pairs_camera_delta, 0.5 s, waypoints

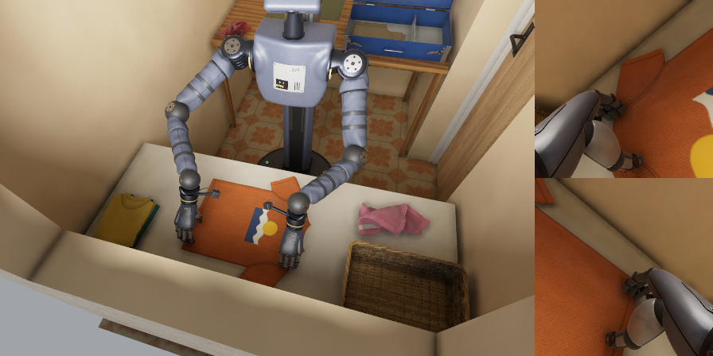R -276 202 1208, 6 56 82, -27 80 -53, 70, tips 15 4 124, 21 89 125, 4 89 125, -12 90 122, -28 92 108. L 70 273 1136, 6 56 83, 27 -80 53, 70, tips 15 -4 124, 21 -89 125, 4 -89 125, -12 -90 121, -27 -91 108. Base. Camera 1110, -6 -56 -82

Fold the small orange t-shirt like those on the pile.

R: position x=+0 y=+3 z=+4 rotation rx=+0.1 ry=+0.0 rz=+0.0 grip=-1 thumb thumb_x=+0 thumb_y=+2 thumb_z=+0 index index_x=+0 index_y=-1 index_z=+0 middle middle_x=-1 middle_y=+0 middle_z=+1 ring ring_x=+0 ring_y=-3 ring_z=+0 little little_x=+0 little_y=-3 little_z=+1 | L: position x=+0 y=+2 z=+3 rotation rx=-0.1 ry=+0.0 rz=+0.0 grip=-1 thumb thumb_x=+0 thumb_y=-2 thumb_z=+0 index index_x=+0 index_y=+1 index_z=+0 middle middle_x=+0 middle_y=+0 middle_z=+0 ring ring_x=+0 ring_y=+3 ring_z=+0 little little_x=+0 little_y=+3 little_z=+1 | base forward=+0 left=+0 turn_left=+0.0
